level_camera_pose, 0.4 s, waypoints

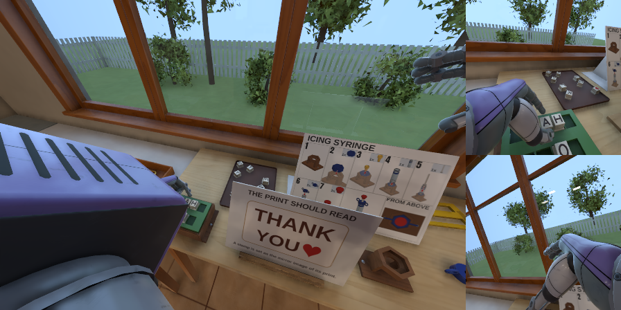R 268 67 209, -74 52 43, 29 -33 90, 96, tips 15 -12 123, 21 106 124, 4 106 125, -13 107 122. L -168 474 312, 58 79 -19, -30 0 -95, 19, tips 15 -23 124, 15 -71 126, 6 -44 74, -10 -40 65. Base. Camera 559, 0 65 76, 100 0 0
R567517302426552543529467590096t500500500i500500500m500500500r500500500 L458619328558579481470500405019t500500500i500500500m500500500r500500500 B500500500

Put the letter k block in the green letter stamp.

L450608326558579481469501405019t500501500
